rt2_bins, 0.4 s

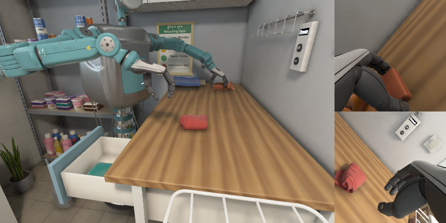R 506 -260 1007, 22 16 -96, 79 55 27, 28, tips 15 25 124, 21 68 126, 5 68 126. L 467 510 884, 0 0 -100, -98 -21 -1, 65, tips 16 -4 125, 21 -84 125, 4 -84 125. Base. Camera 832 -726 1163, -52 78 -36, 84 55 -2

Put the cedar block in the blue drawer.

0 128 128 128 128 128 128 181 128 128 128 128 128 128 128 128 128 128 127 157 127 129 128 123 128 128 128 128 128 128 128 128 128 128 128 128
